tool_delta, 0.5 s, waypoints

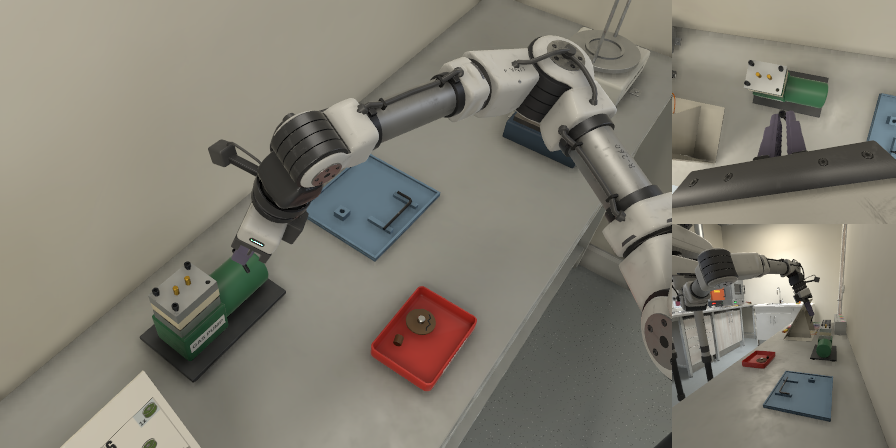R -107 655 526, -40 91 10, 24 0 97, 8. Base. Camera 866, 2 75 66, 100 -3 0

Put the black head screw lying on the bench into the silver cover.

R535496541535532449492 B500500500
